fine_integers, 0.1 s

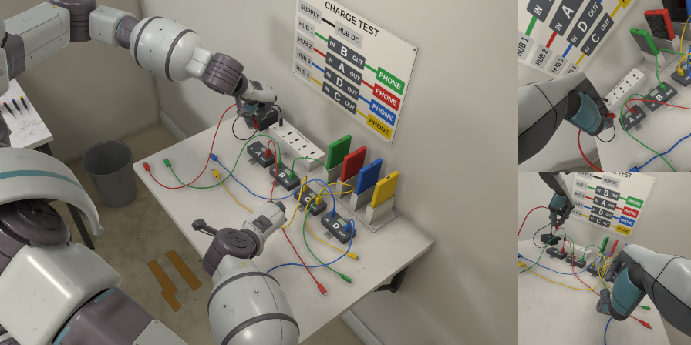R 513 -136 920, 30 30 -90, 94 7 34, 9, tips 24 37 133, 26 79 135, 8 54 93. L 704 168 977, 1 26 -97, -100 7 1, 0, tips 26 -42 153, 25 -70 155, 9 -54 85. Base. Camera 73 -696 1882, 41 55 -73, 80 -60 0
51269,-13563,92017,20106,22811,6822,946,2446,3690,13288,2611,7947,13526,843,5407,9278,70424,16770,97671,-20023,21569,2761,0,2604,-4248,15304,2455,-6969,15496,857,-5393,8456,0,0,0

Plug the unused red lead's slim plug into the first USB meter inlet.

54841,-8845,91354,18680,22259,6826,936,2403,3654,13280,2607,7931,13527,842,5413,9294,73110,19441,94979,-18879,20699,4327,0,2880,-5662,14883,2720,-5270,14881,853,-5365,8497,0,18,1
